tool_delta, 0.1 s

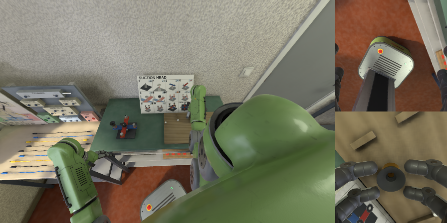R 187 714 517, 0 100 0, -44 0 -90, 29, tips 18 -22 131, 18 23 131, -18 23 131, -18 -23 131. L -387 675 145, 0 100 0, 44 0 90, 126, tips 18 74 147, 18 -74 147, -18 -74 147, -18 74 147. Base. Head -35 52. Camera 745, 0 79 62, 100 0 0

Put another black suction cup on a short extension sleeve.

R500500500500500500493t500505500i500495500m500495500r500505500 L500500500500500500500 B500500500
